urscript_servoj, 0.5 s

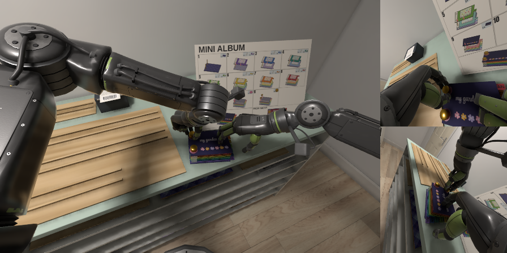R joints 76 56 -82 109 111 -44 -39, 439 -98 849, 7 26 -96, 18 95 27, 67, tips 15 6 124, 23 88 125, 6 88 125, -10 40 66, -21 39 59. L joints 108 13 -109 106 75 -93 132, 461 38 865, 1 -4 -100, -78 -63 2, 18, tips 15 -28 124, 24 -62 125, 6 -61 125, -10 -40 66, -21 -39 59. Torso joints 298. Base. Head 6 46. Camera 99 6 1269, 70 7 -72, 10 -100 0
servoj([1.3342, 0.9721, -1.4240, 1.9048, 1.9362, -0.7685, -0.6847]) # right
rq_move(76) # right
set_thumb([0.015, 0.006, 0.124]) # right
set_index([0.023, 0.088, 0.125]) # right
set_middle([0.006, 0.088, 0.125]) # right
set_ring([-0.010, 0.040, 0.066]) # right
set_little([-0.021, 0.039, 0.059]) # right
servoj([1.8935, 0.2254, -1.9007, 1.8519, 1.3052, -1.6266, 2.2985]) # left
rq_move(206) # left
set_thumb([0.015, -0.028, 0.124]) # left
set_index([0.024, -0.062, 0.125]) # left
set_middle([0.006, -0.061, 0.125]) # left
set_ring([-0.010, -0.040, 0.066]) # left
set_little([-0.021, -0.039, 0.059]) # left
set_torso([0.298])
set_base([0.000, 0.000, 0.0000])
set_head([0.0998, 0.7985])

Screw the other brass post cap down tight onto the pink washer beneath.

servoj([1.3352, 0.9512, -1.4597, 1.8886, 1.8964, -0.7923, -0.6568]) # right
rq_move(116) # right
set_middle([0.006, 0.078, 0.127]) # right
servoj([1.9039, 0.5317, -1.9399, 2.0315, 1.1010, -1.0480, 1.4390]) # left
rq_move(255) # left
set_thumb([0.019, -0.065, 0.108]) # left
set_index([0.021, -0.045, 0.117]) # left
set_middle([0.005, -0.044, 0.117]) # left
set_ring([-0.010, -0.040, 0.061]) # left
set_little([-0.020, -0.040, 0.054]) # left
set_base([0.000, 0.000, -0.0002])
